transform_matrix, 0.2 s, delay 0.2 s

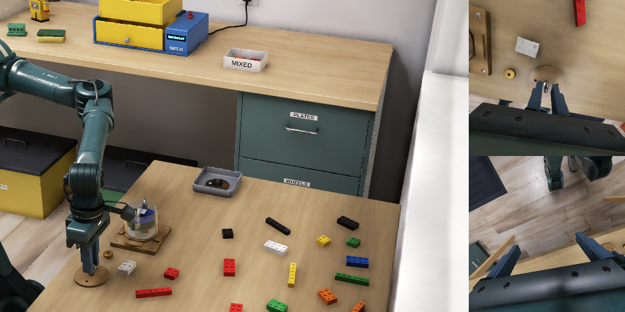R 341 -239 165, 0 0 -100, 0 100 0, 110. L 517 -19 37, 0 0 -100, 17 -99 0, 18. Base. Camera 1274 -1007 946, -36 81 -46, 90 43 5
right matrix: -1.000 0.000 0.001 0.341 0.000 1.000 0.000 -0.239 -0.001 0.000 -1.000 0.165; gripper: 0.110
left matrix: 0.985 0.171 0.002 0.517 0.171 -0.985 0.002 -0.019 0.002 -0.002 -1.000 0.037; gripper: 0.018
base: 0.000 0.000 0.000

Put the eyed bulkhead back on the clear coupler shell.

left matrix: 0.985 0.172 0.002 0.517 0.172 -0.985 0.002 -0.019 0.002 -0.001 -1.000 0.028
